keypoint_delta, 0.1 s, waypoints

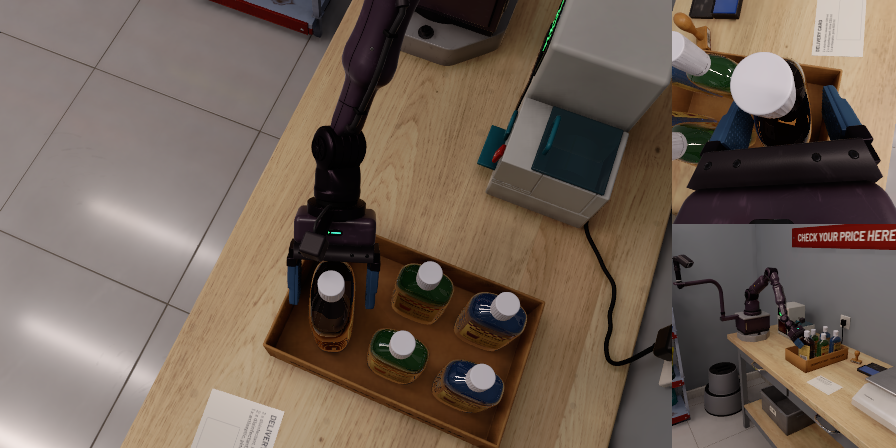R -13 764 199, -5 62 -78, -100 0 6, 82. Camera 897, -1 94 35, 100 1 0

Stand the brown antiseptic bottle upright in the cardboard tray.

R499500500498501502506500500
